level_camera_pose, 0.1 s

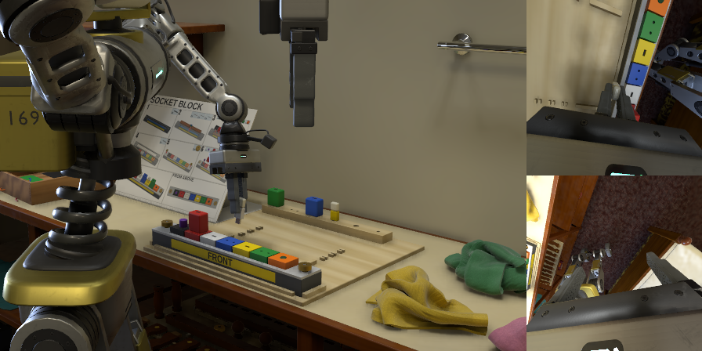R 41 132 835, 0 100 0, 0 0 -100, 110. L -53 466 1575, 7 96 -26, -66 -15 -73, 10. Base. Camera 1361, 0 24 97, 100 0 0
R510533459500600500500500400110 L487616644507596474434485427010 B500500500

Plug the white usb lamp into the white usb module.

L478617638504596472434482427000
